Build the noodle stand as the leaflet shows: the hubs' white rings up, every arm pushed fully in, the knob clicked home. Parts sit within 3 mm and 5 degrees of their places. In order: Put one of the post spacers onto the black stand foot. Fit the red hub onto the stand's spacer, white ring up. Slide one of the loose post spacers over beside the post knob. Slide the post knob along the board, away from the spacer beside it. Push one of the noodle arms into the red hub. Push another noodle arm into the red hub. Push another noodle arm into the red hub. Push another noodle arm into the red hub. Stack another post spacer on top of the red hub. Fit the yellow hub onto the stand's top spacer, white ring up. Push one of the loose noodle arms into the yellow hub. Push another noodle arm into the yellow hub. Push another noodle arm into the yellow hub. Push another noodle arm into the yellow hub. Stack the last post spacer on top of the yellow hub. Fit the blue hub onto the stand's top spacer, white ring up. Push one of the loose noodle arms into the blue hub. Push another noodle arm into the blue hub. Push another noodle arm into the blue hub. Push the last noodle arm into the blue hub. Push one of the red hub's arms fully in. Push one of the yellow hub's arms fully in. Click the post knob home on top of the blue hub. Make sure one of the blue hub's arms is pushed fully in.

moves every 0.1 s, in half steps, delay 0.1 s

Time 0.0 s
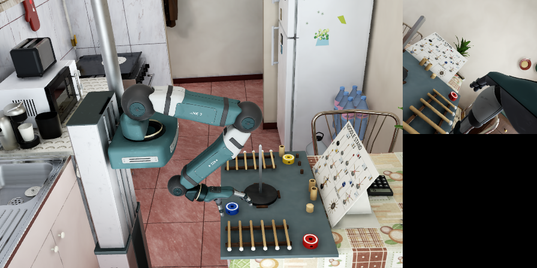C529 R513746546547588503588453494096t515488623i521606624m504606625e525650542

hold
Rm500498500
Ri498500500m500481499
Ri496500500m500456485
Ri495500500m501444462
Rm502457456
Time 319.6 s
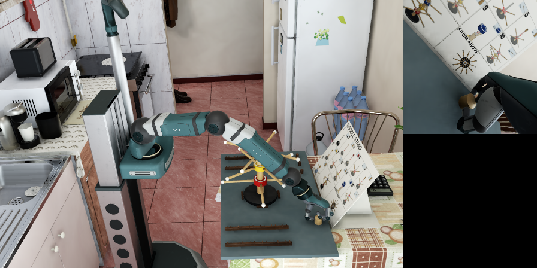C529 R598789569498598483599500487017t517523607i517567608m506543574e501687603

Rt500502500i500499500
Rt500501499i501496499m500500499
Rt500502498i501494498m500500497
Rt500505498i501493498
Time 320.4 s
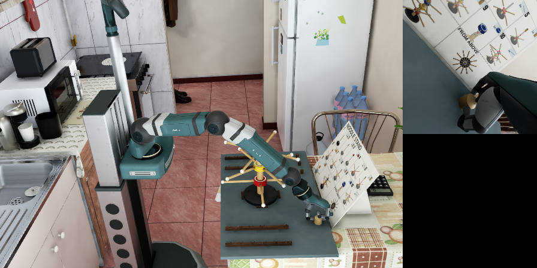C529 R597790569498598483599500487014t517526607i517566608m506543570e501687603

hold
Rm500501498
R499498497501502498500
R494476490505508496500
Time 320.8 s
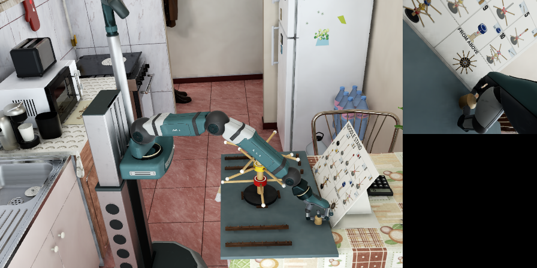C529 R598790569498598483599500487014t517526606i517566608m506544567e501687603

R485448481507518490500
R472416467515532480500
R458398458520542474500
R449390467521540477500
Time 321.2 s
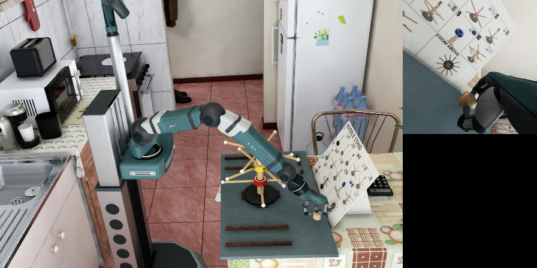C529 R595780565504599489596493474014t517526606i517566608m506544566e498677602

R441390488518532482500t500502499i501495498
R436394514512518490500t500503499m500500499
R432400539504504500500i501494498m500500498
R432412562498490508500t500504498m500500497
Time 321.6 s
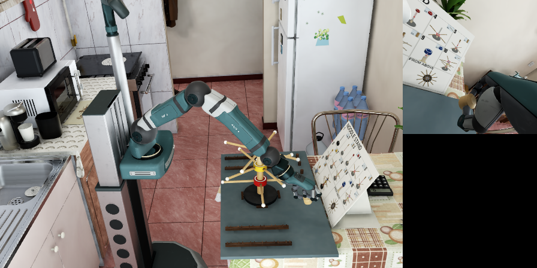C529 R582754564516599499586485451014t518526607i517566608m506544566e485655603

R434422576493480514500t500505498i501493498
R437430587491474518500m500501498
R437432591491470518500
R441436598490468515500
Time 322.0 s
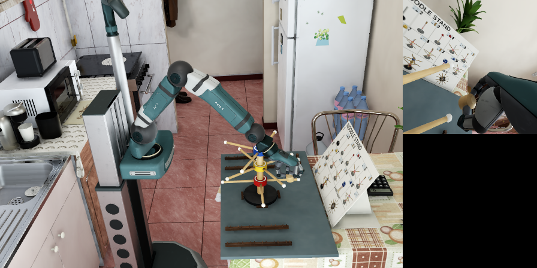C529 R567738579508600496593491464014t518526607i517566608m506545563e471637613

R442438600488466514500
R444442604489466512500
R450444607490466511500
R453452604491466509500
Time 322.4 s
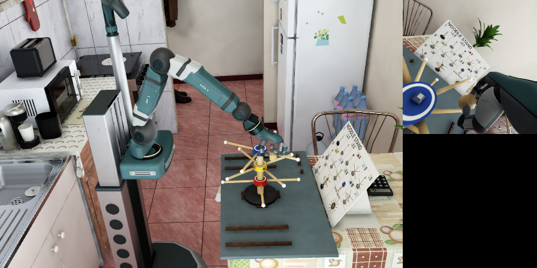C529 R554725599502599489599496487015t518526607i517566608m506545563e454627623

R458462595490466506500
R469482574493474505500
R481500551495484504500
R493506526499492502500t500504498i501494497
